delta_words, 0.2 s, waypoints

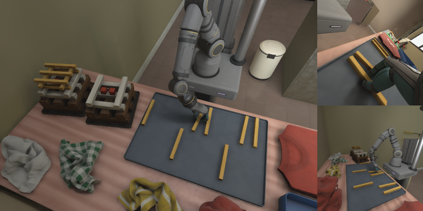R 162 771 507, 0 100 -1, 94 0 -34, 10, tips 14 29 104, 14 51 105, 3 50 105. Base. Camera 790, -3 80 60, 100 3 0

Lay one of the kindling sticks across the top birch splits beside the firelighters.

R up 9 away 1 close 10t502524489i502481491m501491496 B500500500
